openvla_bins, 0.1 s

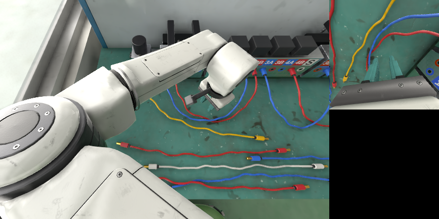R 160 -22 505, 8 30 95, -57 -77 29, 30. Base. Head 0 67. Camera 543, 0 -39 -92

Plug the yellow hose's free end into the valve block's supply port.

143 136 127 127 133 141 82 128 128 128 128 128
